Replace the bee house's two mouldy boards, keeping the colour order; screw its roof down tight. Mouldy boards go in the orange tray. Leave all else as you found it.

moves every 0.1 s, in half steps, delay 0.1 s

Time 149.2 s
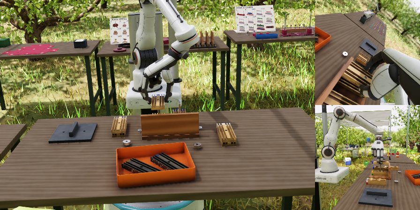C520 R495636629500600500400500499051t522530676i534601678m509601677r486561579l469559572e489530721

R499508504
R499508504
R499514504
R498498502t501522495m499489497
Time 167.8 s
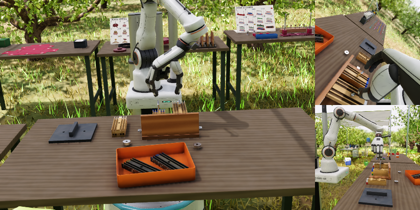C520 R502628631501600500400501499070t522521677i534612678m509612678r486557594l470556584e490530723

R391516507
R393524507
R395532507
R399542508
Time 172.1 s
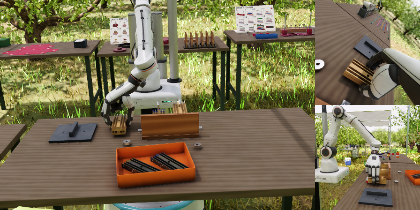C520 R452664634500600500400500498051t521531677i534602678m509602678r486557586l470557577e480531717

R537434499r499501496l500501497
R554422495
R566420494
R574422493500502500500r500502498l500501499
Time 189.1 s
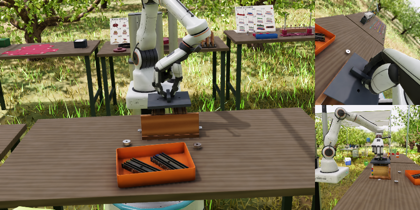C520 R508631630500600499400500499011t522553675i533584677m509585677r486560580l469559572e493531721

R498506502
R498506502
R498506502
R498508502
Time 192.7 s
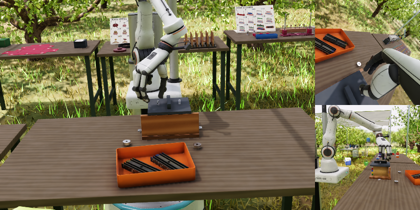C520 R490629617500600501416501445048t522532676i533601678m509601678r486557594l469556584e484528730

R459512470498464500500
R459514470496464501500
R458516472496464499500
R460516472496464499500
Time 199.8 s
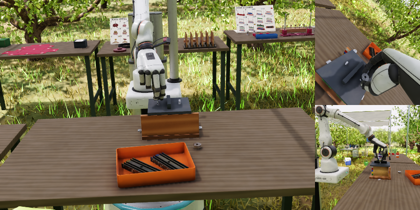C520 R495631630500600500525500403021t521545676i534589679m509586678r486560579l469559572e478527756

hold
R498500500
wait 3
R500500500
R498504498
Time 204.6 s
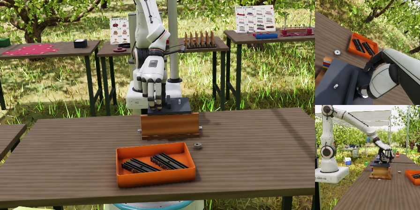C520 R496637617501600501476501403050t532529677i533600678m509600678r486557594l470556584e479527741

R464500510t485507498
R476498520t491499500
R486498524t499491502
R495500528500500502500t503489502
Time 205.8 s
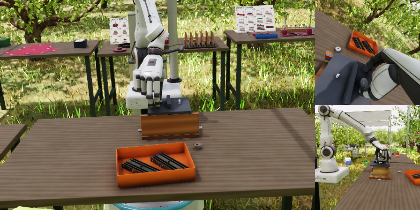C520 R495637624499600500477500403055t520524677i533600678m509600678r486557594l470556584e478526747

R501498470t503511499
R489498472t500513499
R478498476t496515498
R470500486t493512498
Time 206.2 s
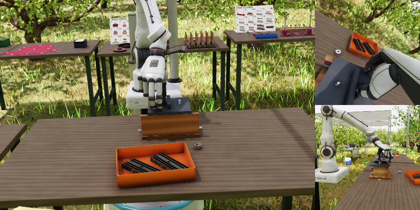C520 R497637618500600500476500403051t530528677i533600678m509600678r486557594l470556584e479526742

R468500496t490511498
R466500508
R472500519t488498500
R483500525t490495501
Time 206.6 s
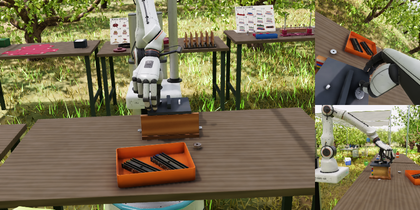C520 R491637617500600500476500403036t526543675i533600678m509600678r486557594l470556584e479526742

R493502529t491492501
R503500529t496491502
R514498525t499492501
R521498516t502493501
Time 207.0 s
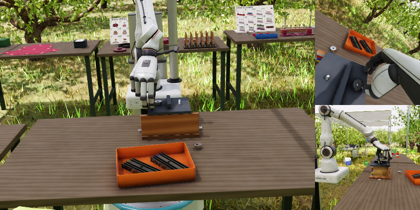C520 R489637622500600500476500403042t515537675i533600678m509600678r486557594l470556584e478526747

R525500509t504495501
R527500497t506497501
R527498487t508500501
R518500479t509503500
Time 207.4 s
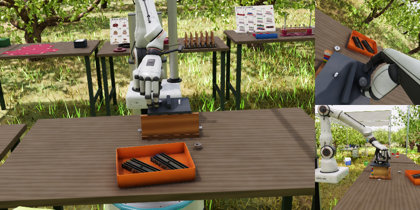C520 R494637625500600500477500403052t514528677i533600678m509600678r486557594l470556584e478526748

R511500472t509508500
R500498467t507512499
R489498470t504516499
R478498476t499518498
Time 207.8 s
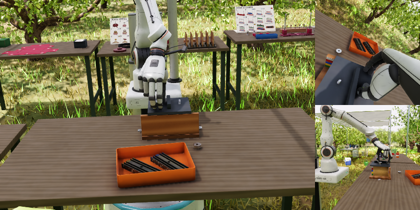C520 R497637620500600501476501403059t526520678i533600678m509600678r486557594l470556584e479526743

R468498484t494518498
R466498498t491512498
R464500508
R472500517t489499499
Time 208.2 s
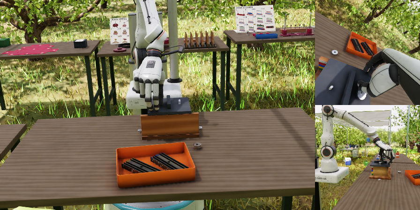C520 R493637616500600500476500403037t529542676i533600678m509600678r486557594l470556584e479527741

R481500525t491495500
R493500529t492492501
R503500527t496491501
R512500523t499491502
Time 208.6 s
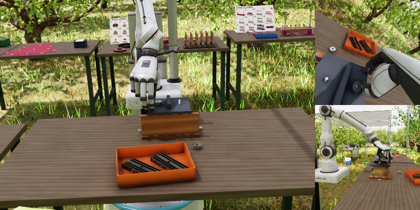C520 R489637621500600500476500403037t517542674i533600678m509600678r486557594l470556584e478526746

R521498518t502491502
R525498507t504494501
R527500497t507495501
R523500486t509499501
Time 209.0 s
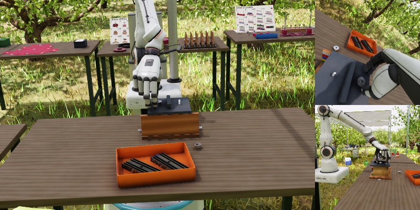C520 R493637625500600500477500403048t513531676i533600678m509600678r486557594l470556584e478526749

R518500479t510503501
R511500474t509508500
R499498469t507512499
R489498472t503516498
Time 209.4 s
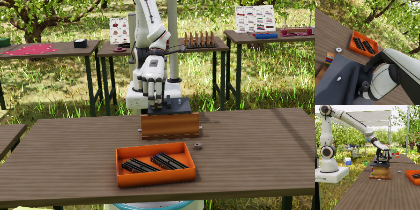C520 R497638622500600500476500403059t522520678i533600678m509600678r486557594l470556584e479526744

R478498476t499519498
R470498484t494519497
R468498496t491514498
R466498506t485511498
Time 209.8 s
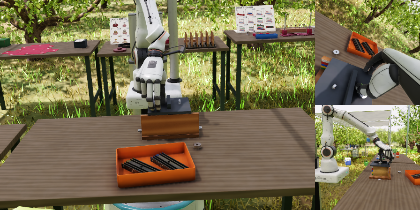C520 R495638617500600500476500403048t536532677i533600678m509600678r486557594l470556584e479527741

R470500517t486501500
R484502523t489496501
R493500527t493493501
R504498525t496490502
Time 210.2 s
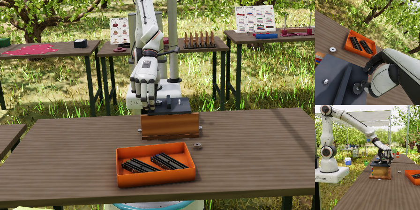C520 R489638619500600500476500403034t520545674i533600678m509600678r486557594l470556584e479526744

R512500523t499490502
R518500515t502490502
R523500510t504492502i500498500m500498500
R523496518t506493501
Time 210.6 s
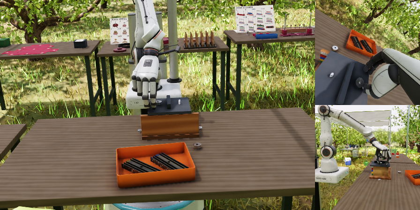C520 R491638624500600500477500403041t512538675i533600678m509600678r486557594l470556584e478526748

R519494532t509497501
R511494526t510500501
R502498513t504502500
Rt501503500
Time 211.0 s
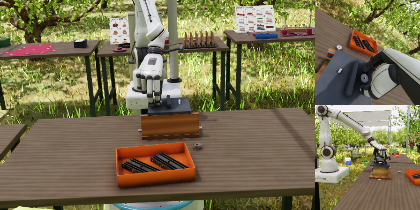C520 R495637629500600500477500403046t519531677i533598678m509598678r486557594l470556584e477527753

hold
Rt500503500i500499500m500498500
R500498500500490500500t500505499m500498499
R500498500500476500500t500502500i501500500m500499500
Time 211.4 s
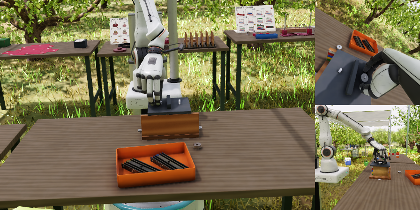C520 R495637629500600500476500403043t521534677i533598678m509598678r486557594l470556584e477527753

R498500502500470500500t500505499i500499500m500498500
R498500502500470498500t501510498i500496499m500495499r500501497l500500497
R498500502500470498500t500499500i500499500m500499500r499500500l500500501
R498498500500468500500m500501500
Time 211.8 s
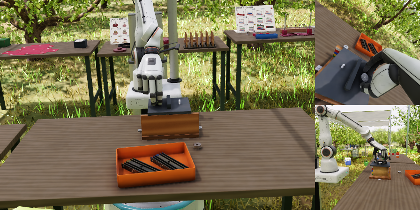C520 R495637629499600500494500400037t522538676i534597678m509596678r486557594l470556584e477527754

R498498500500470500500m500503501r500500502
R498500502500470498500
R500500502500470498500
R500500500500468500500
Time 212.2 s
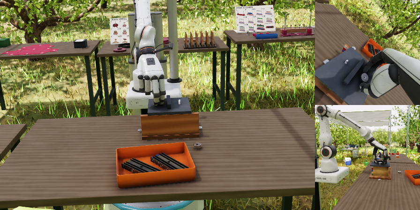C520 R495637629500600501520501402038t521537676i534596678m509596678r486557594l470556585e478527753

R498500500500464500500
R498500500500464498500t500503500i500498500m500497500
R500502502500478498500t500506500i500496500m500495500
R500504502m500495500
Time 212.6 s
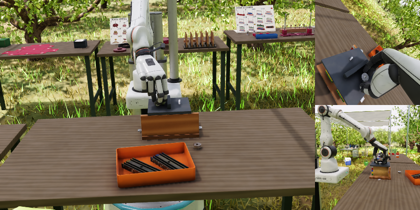C520 R495637629499600500545501411038t521537677i534596678m509596678r486557594l470556585e479526748

Rt500505500i500496500m500495500
Rt500504500i500496500m500495500
Ri500496500m500495500
Rt500504500i500501500m500500499
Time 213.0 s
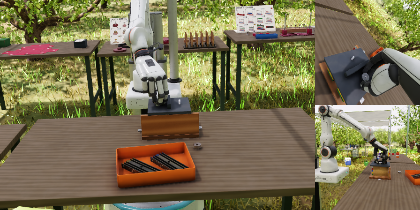C520 R495638629500600500548500412026t522543677i534591678m509590678r486557594l470556585e479526748

R498500502t500508498i499496499m500495498r500500498l500500498
Rt501518494i498491497m499490495r500500496l500500496
Rt502526491i498486496m499486494r500500496l501500496
Rr500500496l501501496
R498498500500502500500i498487496m500486495r500500496l501501496
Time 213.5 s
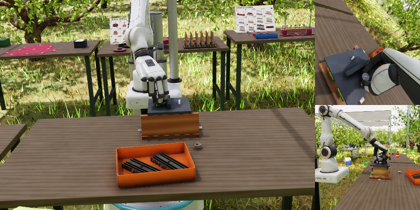C520 R495638629500600500548500412022t521546676i534590678m509589677r486557591l470556582e479526747

R500498502500514500500r500500496
R500498502500526500500r500501496l500501497
R498498502500532500500r500501496l500501497
R498498502500534500500
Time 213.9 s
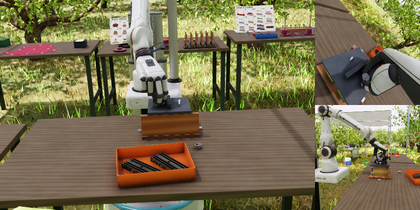C520 R495638629500600501538501408022t520546676i534590677m509589678r486557586l470557578e479526749

R498500502498532502500t504525491r499501496l500501497
R498498500500530502500
R498498500500530500500
R498498500500530500500r500502498l500501498
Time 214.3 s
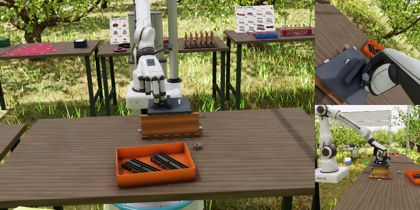C520 R495638629500600500515500401022t521546676i534590677m509588678r486558581l469559574e478527753

R498498500500530500500
R498498500500534500500
R498498500500536500500t505526492r499502499
R498498500500536502500
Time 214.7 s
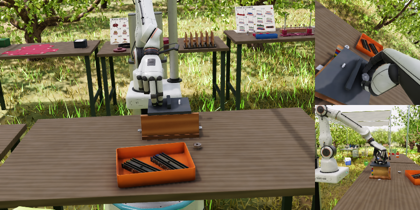C520 R495638629501600500492500400022t520546676i534589677m509588678r486560580l469560572e477527754

R496498499500542502500
R496498499500552500500
R496498499500556500500
R496498499500554502500
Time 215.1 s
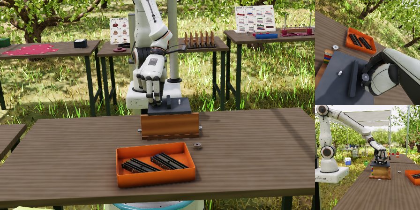C520 R495638629501600500461500408022t520545676i534588677m509588678r485561579l469560572e477527750

R496498499502550502500t508527491m499488495
R496498499502548500500
R494498499502546500500
R494498499502544500500t511527491
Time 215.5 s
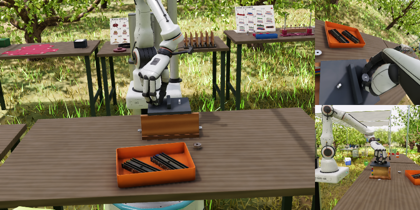C520 R496638629500600499430500429020t517545676i534588677m509586677r485561579l469560572e480526742

R494498501502532500500
hold
Rt513528490
hold
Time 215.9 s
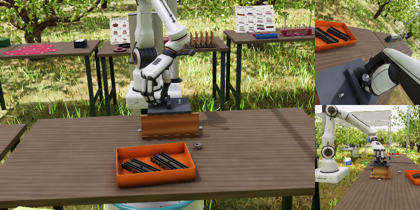C520 R496638629500600500416500445020t517545676i534587677m509586677r485561579l469560572e483527736

R498498502500500500500
hold
hold
hold
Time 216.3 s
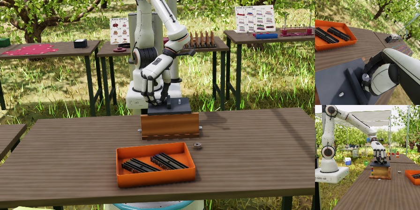C520 R496638629500600500417500445020t519546676i534587677m509586677r485561579l469560572e483527736

hold
Rt507515496i498494499m500494498
R496496501t501501500i500499500m500499500
Rt500499500i500501500m500501500
Rt500499500i500502500m500501500
Rt500499499i500502499m500502499
R498496502t501499500i500503500m500503500
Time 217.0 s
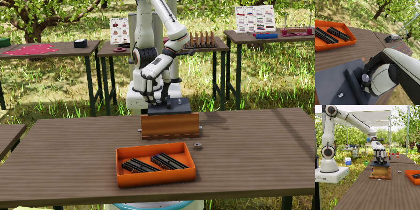C520 R495638629500600500416500445025t519542677i534589678m509588678r485561579l469560572e483527736

R500484502t501494500i500507500m500508500r500499502l500499502
R500472502t502494500r500497509l501497507
R500472502t502496500i499504500r500498506l501498505
R500478500500498500500r501496506l501498508
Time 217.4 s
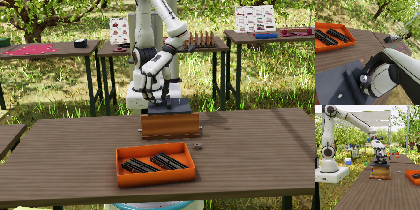C520 R496634629500600499416500445038t520537676i534596677m509595678r486559584l469557576e482527737

R506480489500492500500r501497505l501499506
R514480478500484500500t500497500i500503500m500504500
R527484462502474500500t500495500i500505501m500505500r500500503
R540490448500468500500m500505500r499501502l500499502
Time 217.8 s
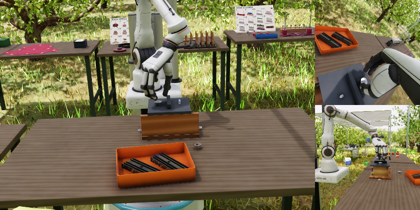C520 R498630626500600500421500438041t521535676i534598677m509598678r487555590l470556583e482527738

R546498439500464500500r499501502
R546504439498462498500r500501502
R546508439498462498500r500501502l501500500
R545512441498462498500
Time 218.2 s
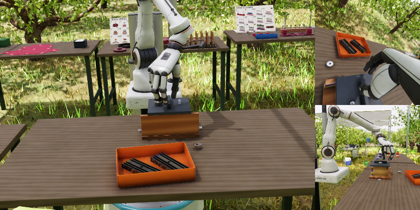C520 R508630612499600501441501419048t521532676i534601678m509601678r486557593l469555585e485528731

R543516443496464497500
R543520441496464497500
R543524443496462497500
R541530444496462497500
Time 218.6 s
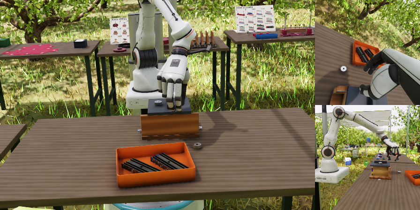C520 R519634599499600501467501406048t521532676i534601678m509601678r486557594l470555585e488530721

R538536448496464497500
R535542452498464498500
R532550457498464498500
R527556462496464497500
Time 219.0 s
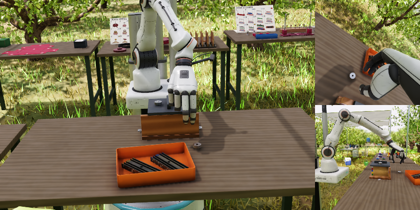C520 R527643587499600502495502400048t521532676i534601678m509601678r486557594l470555585e491535710

R519560473496464497500
R513560482496466497500
R506548491496476497500
R498530498498486498500
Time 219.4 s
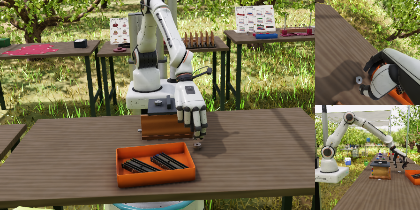C520 R532656581499600501521501402048t521532676i534601678m509601678r486557594l470555585e493540700

R498512502
hold
hold
hold
hold
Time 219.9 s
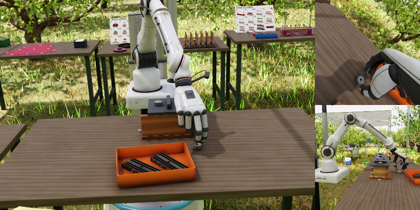C520 R532659581499600500525500403048t521532676i534601678m509601678r486557594l470555585e493542697

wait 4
R499508504i500499500
R499520504t501504500i500497500m500498500r500500499l500500499
R498530502t501502500r500500501l500501500
R498530500m500499500r499500500l500501500
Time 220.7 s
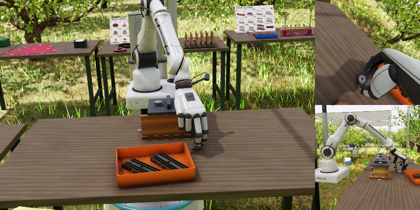C520 R532662582499600500525501403045t521533676i534599678m509600678r486557593l470555584e493542696

R498522502t500506499i500496499m500497499r500500498l500500498
R499514504t500503500i500497500m500496500r500500499l500499500
R500506502i500495500m500496500r500500501
Rt500501501m500496501l501500501
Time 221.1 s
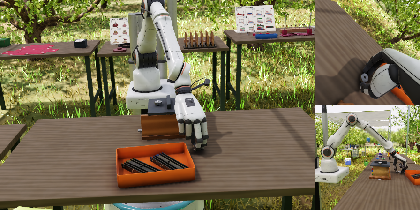C520 R532667581500600500525500403037t522538676i534595678m509597677r486557592l469555584e494544694

R498498502t500502501i500495500m500496501r500500501
Rt500503500i500495500m500495500
Rt500505500i500495500m500494500
Rt500505500i500494500m500494500
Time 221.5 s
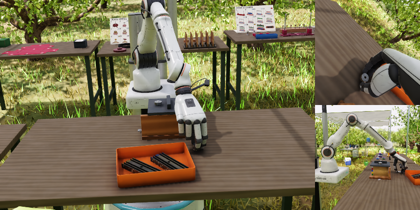C520 R532667581500600500525500403030t522539677i534590678m509592678r486557594l470555584e494544694

Ri500494500m500495500
Rt500499500i500499500m500494500
Rm500494499
Rm500495500
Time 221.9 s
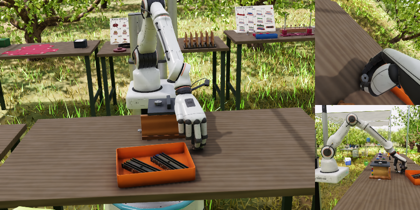C520 R532667581500600500525500403024t521540677i534587679m509585678r486557594l470555584e494544694

Rt500504499i500497499m500499499
Rt500510498i499495499m500499499r500500498l500500499
R498488502t500514497i499493498m500497498r500500496l500500496
R498476502r500500496l501500496
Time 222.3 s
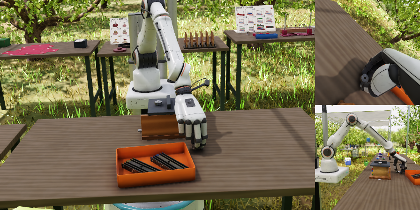C520 R532667581500600500525500403022t521541677i534587678m509583678r486557593l470555584e494544694

R498468502500498498500t501511498r500500496l501501496
R497464504500494500500t502510498m500495498r500500496l501501496
R496442509500488500500t502512497i499493498r500500496
R494416521500484500500t502513497i499492498m500494498r500501496l501501497
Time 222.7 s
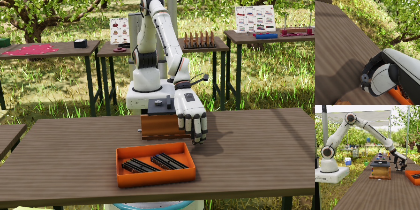C520 R532661582500600500528500404022t521542677i534586678m509583678r486557588l470556578e493542696

R487404538500480500500t502515496r500501496l500501497
R482406554500478500500m499494497r500501496l500501497
R477418569502478498500r499501496l500501497
R472428584502478498500i498491497
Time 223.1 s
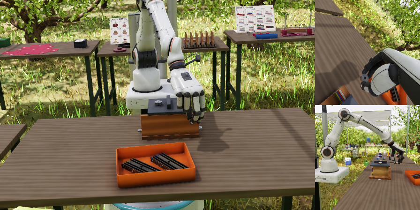C520 R529641591499600499542499409021t521543677i534586679m509583678r486558583l470558575e488535708

R471446594502478500500r499502498l500501498
R470460600502478500500
R469474606504476501500
R469486604504478501500m500495498r500502499
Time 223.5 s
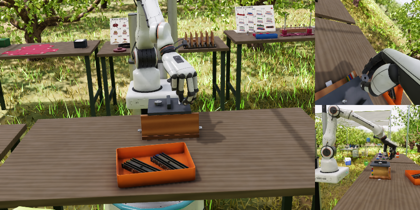C520 R523630611500600498556498417021t521543677i534586678m508583677r486559580l469559573e482528728

R472498588504482499500
R478506567504486499500
R487512538506490501500
R495512515
